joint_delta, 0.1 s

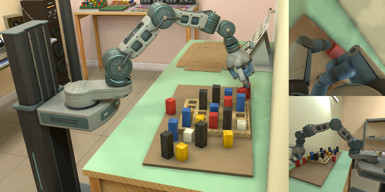R joints -21 -13 40 74 15 45 107, 715 315 935, 38 3 -93, 8 -100 0, 38, tips 0 -28 158, -16 0 128, 0 28 157, 22 0 96. Torso joints 573. Base. Camera 803 -1114 1536, -34 84 -42, 94 35 -7

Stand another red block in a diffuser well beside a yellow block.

R501500502502498496501501i497500497m500500501r501500502 B500500500
